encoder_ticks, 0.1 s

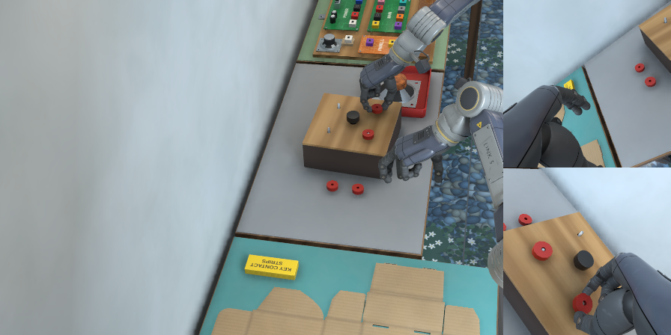R joints 53 81 -91 112 53 -67 51, 491 -154 99, 0 0 -100, 97 23 0, 10, tips 13 28 124, 15 64 125, 7 44 67, -10 40 59, -21 40 53. L joints 58 81 -67 130 63 -98 62, 401 184 191, 0 0 -100, -100 0 0, 84, tips 15 3 125, 24 -96 125, 7 -96 125, -10 -40 66, -21 -39 59. Torso joints 519. Base. Camera 424 1342 1288, 19 -71 -67, -98 -17 -10
2653,2970,1010,3319,2655,1287,2624,10,13,28,124,15,64,125,7,44,67,-10,40,59,-21,40,53,2707,2971,1282,3532,2763,930,2758,84,15,3,125,24,-96,125,7,-96,125,-10,-40,66,-21,-39,59,519,0,0,2048

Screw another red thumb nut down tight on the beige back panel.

2546,2957,1018,3317,2549,1070,2949,0,17,41,121,18,51,121,7,44,64,-10,41,56,-21,41,52,2708,2969,1280,3533,2761,931,2757,84,15,3,124,24,-96,125,7,-96,125,-10,-40,67,-21,-39,60,519,0,0,2048
